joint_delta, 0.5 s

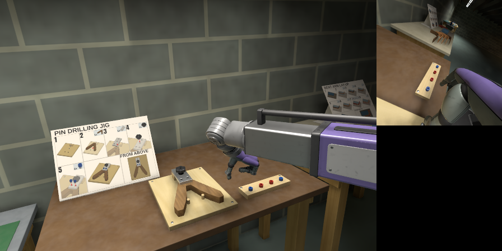R joints -6 87 136 -36 -96 124, 674 -48 121, 22 -5 -98, -40 -91 -4, 48, tips 15 1 122, 15 92 122, 6 36 87, -8 32 78, -18 33 70. Torso joints 707. Base. Camera 237 531 541, 74 -60 -31, -64 -76 -7

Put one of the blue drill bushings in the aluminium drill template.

R527419464413681559477t500515500i500481501m500500500r500500500l500500500 B500500500
